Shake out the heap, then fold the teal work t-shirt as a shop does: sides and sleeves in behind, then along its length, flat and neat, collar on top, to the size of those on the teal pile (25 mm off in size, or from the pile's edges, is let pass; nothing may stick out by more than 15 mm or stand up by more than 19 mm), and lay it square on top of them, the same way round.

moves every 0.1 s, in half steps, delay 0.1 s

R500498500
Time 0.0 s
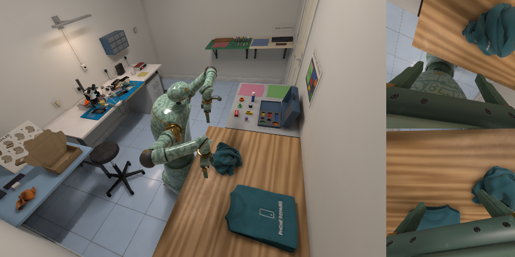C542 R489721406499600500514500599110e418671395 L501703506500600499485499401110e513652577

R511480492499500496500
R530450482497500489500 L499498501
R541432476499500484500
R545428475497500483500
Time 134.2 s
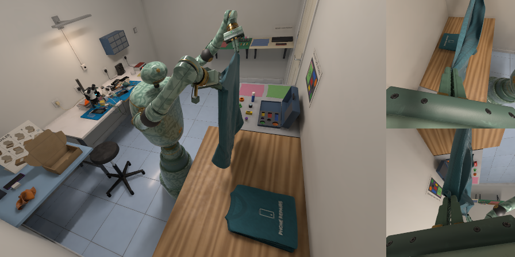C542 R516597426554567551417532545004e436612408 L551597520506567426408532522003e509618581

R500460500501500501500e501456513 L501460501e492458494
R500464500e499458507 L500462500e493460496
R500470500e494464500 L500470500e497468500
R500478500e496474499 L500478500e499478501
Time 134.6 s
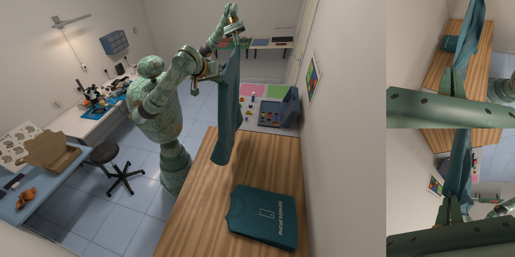C542 R516589426553567551416532545004e436603410 L552590520506567426408532522003e508609580

R501490499e500488500 L501490501e499490499
hold
L500498500
hold
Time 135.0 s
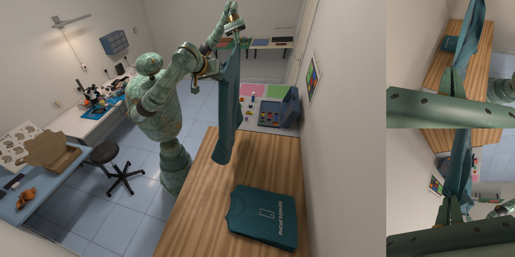C542 R517589426553567551416532545004e436602410 L552589519506567426408532522003e508608579

hold
hold
hold
hold
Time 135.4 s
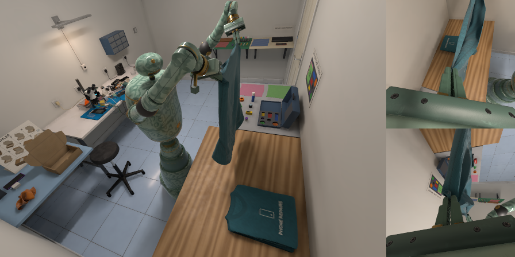C542 R517589426553567551417532545004e436602410 L552589519506567426408532522003e508608579

hold
hold
hold
hold
hold
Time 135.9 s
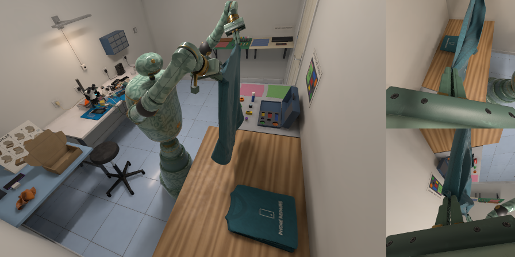C542 R516588426553567551417532545004e436602410 L552588519506567426408532522003e508608579

hold
hold
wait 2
R494492491492506491500 L500492503500494489500
R492486483483512483500 L501486507502488476500
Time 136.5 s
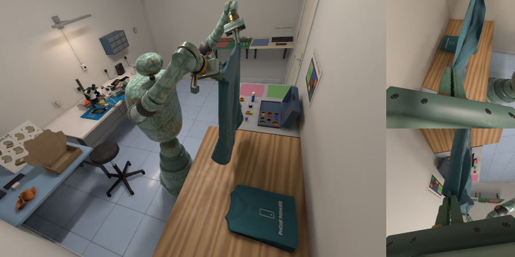C542 R517588426554567550417533545004e435602408 L552588519507567426408533521003e508609581

R487482479479514479500 L497482508502488470500
R485480479479514479500 L497482508502488470500
R487482479479514479500 L501482510502486470500
R492484480482514479500 L503484508502488473500
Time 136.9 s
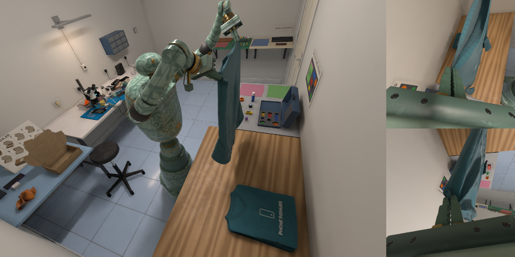C542 R514585421569564534428552546004e427604402 L552585521529564429416552513003e509612586

R493490487489508486500 L500490506500494483500
hold
R500498500
hold
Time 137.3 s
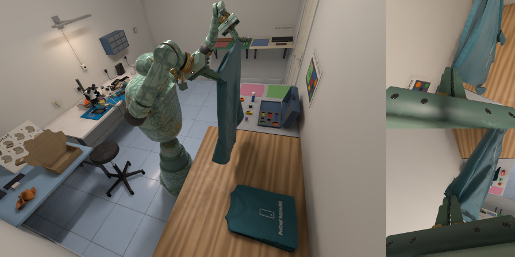C542 R513583419575560526435561545004e424605400 L553583522538561430421561509003e509613588

hold
hold
hold
hold
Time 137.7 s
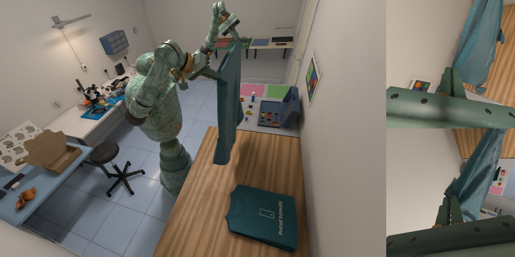C542 R514583419575561526435561545004e424605400 L553583522538561430421560510003e509613588

hold
hold
hold
hold
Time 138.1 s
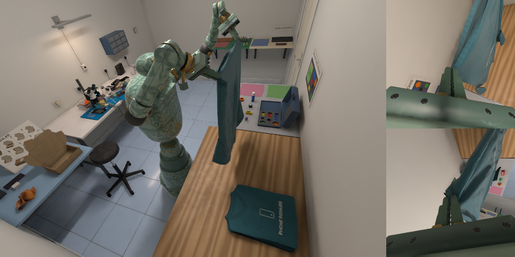C542 R514583419575561526435561545004e424605400 L553583522538561430421560510003e509613588

hold
hold
hold
hold
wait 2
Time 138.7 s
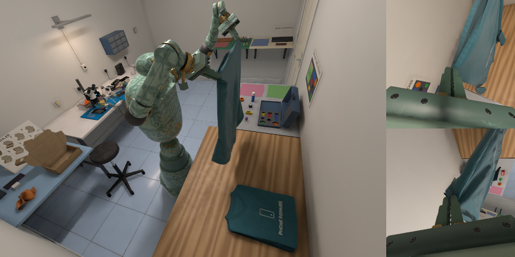C542 R514583419575561526435561545004e424605400 L553583522538561430421560510003e509613588

hold
hold
hold
hold
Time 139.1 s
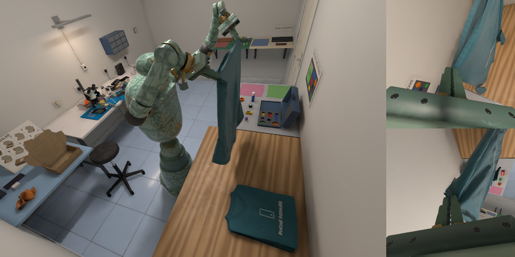C542 R514583419575561526435561545004e424605400 L553583522538561430421560510003e509613588

hold
hold
hold
R480496503494506491500 L483496508500494489500
R463496508486510483500 L466494517497490477500
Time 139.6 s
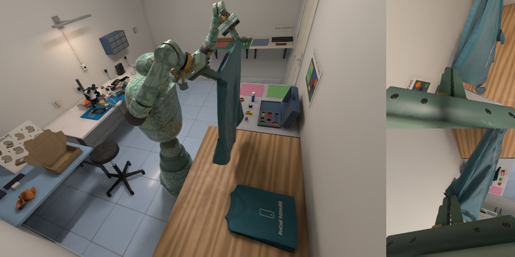C542 R513583420577559524437563545004e422606399 L552583522541559431423563508003e509614590

R452492514485512479500 L455494522496490473500
R450492515486512477500 L455494522497490475500
R455494514485510479500 L457494520497490475500
R458494511485510479500 L459496518497490475500
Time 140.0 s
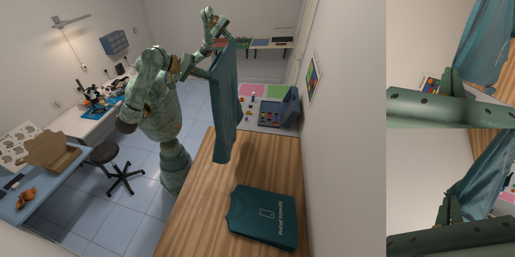C542 R503582423587548511452577542004e412611393 L542582527557547433437577500003e508619599

R458492511486512477500 L459494518496490473500
R469488508486510480500 L470488515497490475500
R537472483492506489500 L540470489499494484500
R615454454 L618452460
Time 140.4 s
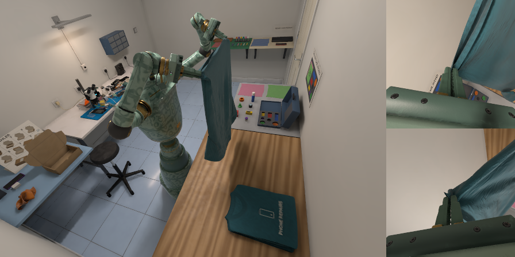C542 R500578424593536502466587537004e409612392 L540578528568536436450587495003e508620601

R662454436 L663448440499498499500
R674492431 L676488436
R676540430 L677538437
R642556441 L644554450
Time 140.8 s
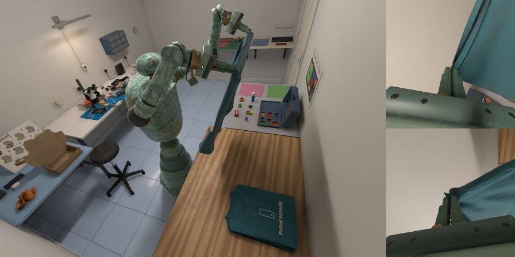C542 R537577409593537503465586537004e434608404 L577577514567537436449586496003e513618577

R574534466 L576534475
hold
hold
R490494501
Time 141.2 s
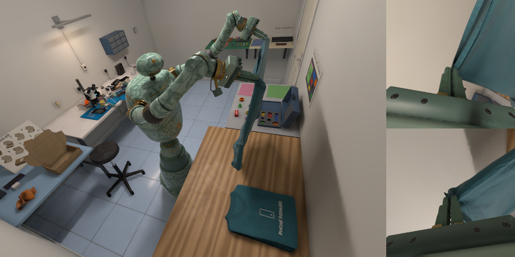C542 R546581406593536502466587537004e440610407 L586581511569535436451587494003e513619572

hold
hold
hold
hold
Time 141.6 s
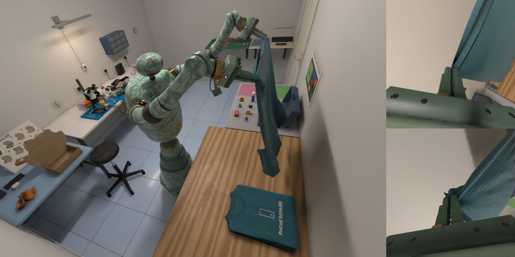C542 R547582405593536502466587537004e440610407 L587581510569535437450587495003e513619573

L496496504
hold
hold
hold
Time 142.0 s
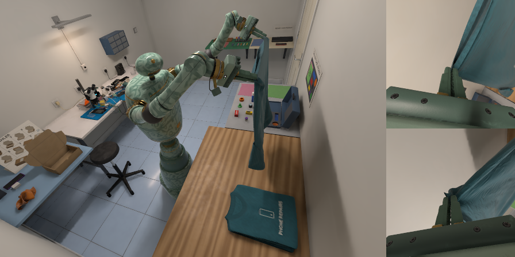C542 R547582406593536502466587537004e440610407 L587581511569535437450587495003e513619573

hold
hold
hold
hold
